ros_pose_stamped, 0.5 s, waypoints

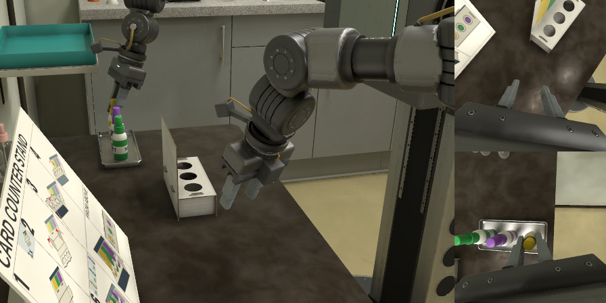R 592 -359 836, 37 4 -93, 11 -99 0, 22. L 504 191 859, 12 -39 -91, -96 -28 0, 45. Camera 860 949 1315, -37 -84 -41, -92 39 2
right_pose: {position: {x: 0.5925, y: -0.3595, z: 0.8358}, orientation: {x: -0.980, y: -0.055, z: -0.190, w: 0.012}}
right_gripper: {position: 0.0225}
left_pose: {position: {x: 0.5041, y: 0.1908, z: 0.8589}, orientation: {x: 0.783, y: -0.585, z: 0.168, w: 0.124}}
left_gripper: {position: 0.0455}

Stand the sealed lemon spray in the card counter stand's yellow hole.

right_pose: {position: {x: 0.5779, y: -0.3357, z: 0.8664}, orientation: {x: -0.980, y: -0.055, z: -0.190, w: 0.012}}
right_gripper: {position: 0.0161}
left_pose: {position: {x: 0.5042, y: 0.1906, z: 0.8588}, orientation: {x: 0.783, y: -0.585, z: 0.168, w: 0.124}}
